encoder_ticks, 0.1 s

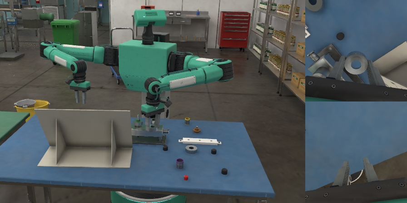R joints 105 65 -105 132 -87 84 -113, 422 -272 971, 0 1 -100, 0 -100 -1, 33. L joints 103 46 -106 100 97 -82 114, 603 246 974, 0 0 -100, 88 -47 0, 49. Torso joints 612. Base. Camera 1953 747 1634, -88 -33 -34, -36 93 2
3242,2784,851,3555,1062,3005,759,33,3217,2569,847,3181,3155,1112,3347,49,612,0,0,2048

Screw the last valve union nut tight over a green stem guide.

3241,2784,851,3555,1062,3004,759,33,3224,2510,868,3195,3170,1099,3463,34,612,0,0,2048
